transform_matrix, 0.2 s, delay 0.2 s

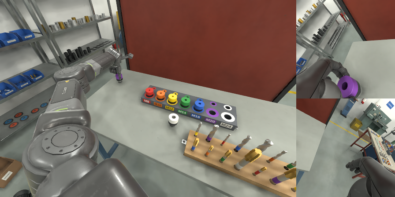R 327 -507 355, 0 0 -100, 100 0 0, 96, tips 15 -12 123, 21 106 124, 4 106 125, -13 107 122, -28 104 102. L 444 770 58, -1 0 -100, -36 -93 0, 41, tips 15 -18 124, 24 -74 125, 6 -75 125, -10 -40 65, -21 -39 58. Base. Head 46 41. Camera 70 61 536, 50 54 -68, 71 -70 -3
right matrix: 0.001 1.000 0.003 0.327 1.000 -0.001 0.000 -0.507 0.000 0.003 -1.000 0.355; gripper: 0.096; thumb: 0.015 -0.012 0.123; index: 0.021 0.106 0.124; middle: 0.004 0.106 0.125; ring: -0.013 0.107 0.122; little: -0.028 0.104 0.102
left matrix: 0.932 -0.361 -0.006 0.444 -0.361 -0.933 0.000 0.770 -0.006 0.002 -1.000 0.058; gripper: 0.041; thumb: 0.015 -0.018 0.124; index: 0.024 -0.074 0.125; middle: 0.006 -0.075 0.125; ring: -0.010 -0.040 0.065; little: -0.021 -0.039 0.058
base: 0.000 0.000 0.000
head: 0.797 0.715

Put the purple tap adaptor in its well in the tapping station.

right matrix: 0.000 1.000 0.003 0.327 1.000 0.000 0.000 -0.506 0.000 0.003 -1.000 0.355
left matrix: 0.933 -0.361 -0.006 0.444 -0.361 -0.933 0.000 0.770 -0.006 0.002 -1.000 0.079; gripper: 0.025; thumb: 0.017 -0.047 0.117; index: 0.022 -0.059 0.122; middle: 0.006 -0.058 0.121; ring: -0.010 -0.040 0.061; little: -0.020 -0.040 0.054
head: 0.796 0.715
